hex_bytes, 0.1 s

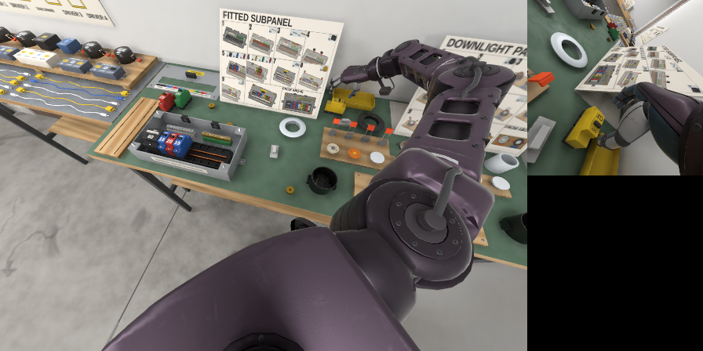R 288 434 579, -2 96 28, -94 -12 33, 59, tips 12 4 104, 20 75 105, 5 75 105, -8 34 55, -18 33 50. Base. Camera 1379, 0 88 47, 100 0 0

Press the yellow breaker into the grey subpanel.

8237E888B800800800440800800800800800800800800800800800800800800800800800800
